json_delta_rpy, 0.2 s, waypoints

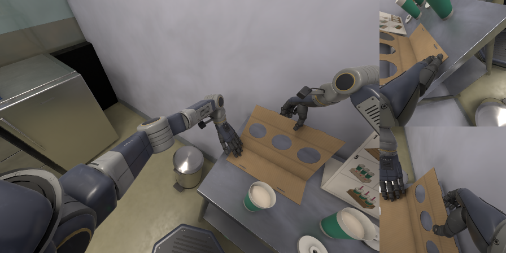R 574 -282 211, -20 -7 -98, 92 32 -21, 57, tips 15 11 125, 21 83 126, 4 83 125, -13 84 122, -27 85 109. L 557 -44 5, 11 11 -99, 50 85 15, 29, tips 55 -104 74, 27 -143 97, 5 -153 102, -18 -145 98, -40 -125 83. Base. Camera 106 16 649, 63 14 -77, 21 -98 0

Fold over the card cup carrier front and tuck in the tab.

{"right": {"position": {"x": -27.6, "y": 10.8, "z": 8.5}, "rotation": {"roll": -0.9, "pitch": 3.0, "yaw": 9.0}, "thumb": {"thumb_x": 0.1, "thumb_y": -0.1, "thumb_z": 0.0}, "index": {"index_x": -0.2, "index_y": -2.0, "index_z": -1.0}, "middle": {"middle_x": 0.0, "middle_y": 0.3, "middle_z": 0.0}, "ring": {"ring_x": 0.0, "ring_y": -0.2, "ring_z": 0.0}}, "left": {"position": {"x": -0.5, "y": 7.4, "z": -18.6}, "rotation": {"roll": 6.7, "pitch": -2.1, "yaw": -0.1}, "grip": 0.15, "thumb": {"thumb_x": 0.2, "thumb_y": 0.1, "thumb_z": 0.0}, "index": {"index_x": 0.0, "index_y": -0.1, "index_z": -0.5}, "middle": {"middle_x": 1.6, "middle_y": 28.2, "middle_z": 21.6}, "ring": {"ring_x": 0.1, "ring_y": -0.1, "ring_z": -0.2}, "little": {"little_x": -0.5, "little_y": -0.5, "little_z": 0.0}}}
